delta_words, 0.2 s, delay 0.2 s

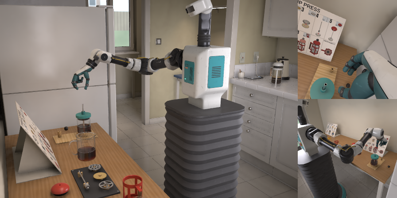R -400 390 1730, 3 97 -23, -97 -3 -25, 33, tips 15 23 124, 24 71 125, 7 71 125, -10 41 66, -21 39 60. Base. Camera 686, 0 26 97, 100 -1 0

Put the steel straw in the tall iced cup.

R left 7 up 20 away 19 tipnear 8 cw 3 tipright 4 open 3t500499500i500501500m500501500r500500500l500500500 B500500500
